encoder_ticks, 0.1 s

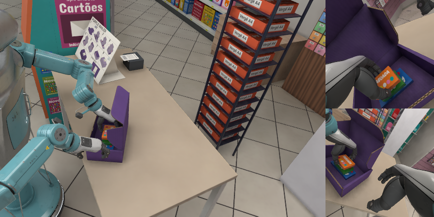R joints 98 70 -81 134 64 -66 66, 476 -211 143, -2 21 -98, 99 12 1, 66, tips 15 6 124, 21 87 125, 4 87 125. L joints 81 13 -75 105 35 -95 73, 530 -15 75, 0 0 -100, -99 13 0, 50, tips 16 -14 125, 21 -79 125, 4 -80 125. Torso joints 201. Base. Camera 578 -807 897, 18 75 -64, 98 -13 13
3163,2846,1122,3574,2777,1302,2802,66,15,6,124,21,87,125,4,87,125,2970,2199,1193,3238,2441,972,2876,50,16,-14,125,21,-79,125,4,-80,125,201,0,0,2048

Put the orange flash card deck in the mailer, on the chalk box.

3163,2846,1122,3574,2777,1302,2802,66,15,5,124,21,87,125,4,87,125,2951,2202,1180,3231,2420,991,2879,35,17,-28,123,20,-70,125,4,-75,124,201,0,0,2048
